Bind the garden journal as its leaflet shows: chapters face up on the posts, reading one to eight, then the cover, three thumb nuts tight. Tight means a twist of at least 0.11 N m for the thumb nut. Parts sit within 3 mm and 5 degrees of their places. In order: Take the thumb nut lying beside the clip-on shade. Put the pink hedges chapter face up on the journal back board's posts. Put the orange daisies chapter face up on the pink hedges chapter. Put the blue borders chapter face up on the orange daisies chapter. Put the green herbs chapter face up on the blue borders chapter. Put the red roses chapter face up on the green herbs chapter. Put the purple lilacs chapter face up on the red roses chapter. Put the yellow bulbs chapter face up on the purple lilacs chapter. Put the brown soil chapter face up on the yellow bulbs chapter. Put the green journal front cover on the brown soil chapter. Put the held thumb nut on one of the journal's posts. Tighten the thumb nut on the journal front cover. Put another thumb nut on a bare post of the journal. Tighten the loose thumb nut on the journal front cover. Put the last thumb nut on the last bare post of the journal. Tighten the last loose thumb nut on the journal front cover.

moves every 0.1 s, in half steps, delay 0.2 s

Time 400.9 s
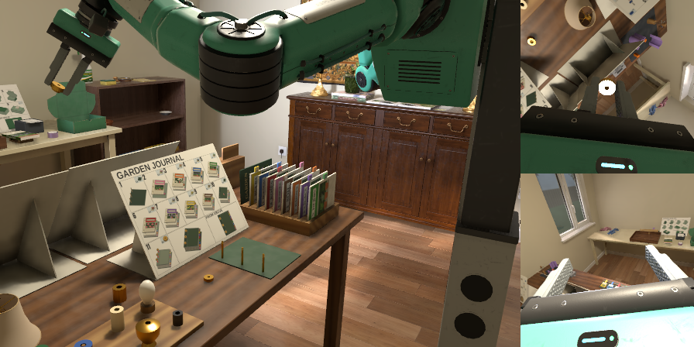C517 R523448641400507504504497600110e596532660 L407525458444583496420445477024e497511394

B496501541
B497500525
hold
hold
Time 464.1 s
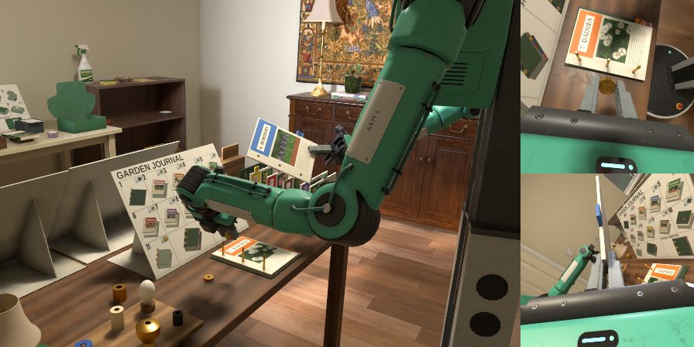C517 R537584589409492459465570562005e669548623 L481625521530579554588500452024e537573433

R491548439473520490500
R491548437471520490500
R491548439473520490500
R486556445473520490500e482526394
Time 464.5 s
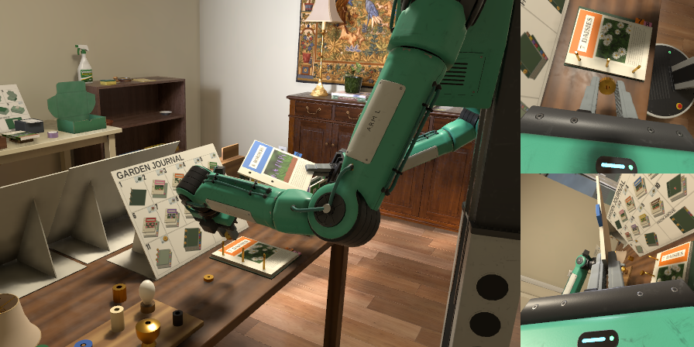C517 R534596574403493478483586548005e671560599 L481625521530579554588500452024e537573433

R484568451475520490500e471526402
R477580458475520490500e459528411
R475590464477518490500
R473590464479516492500
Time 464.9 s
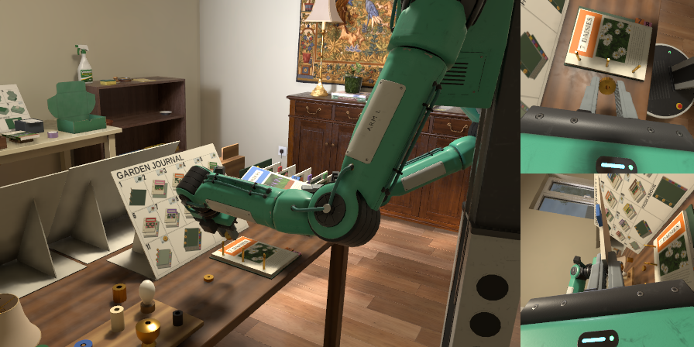C517 R531609562400498494496595530005e667566575 L481625521530579554588500452024e537573433

R475582466481514492500
R480560472486510495500
R487538481492504497500
R495516490
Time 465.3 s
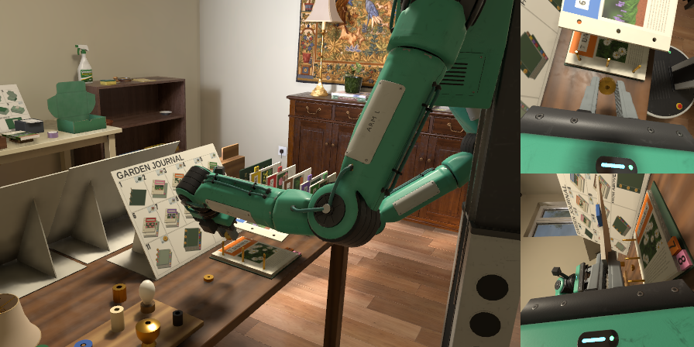C517 R525626555400503506504599516005e655572559 L481625521530579554588500452024e537573433

R500504498500500500500
hold
hold
hold
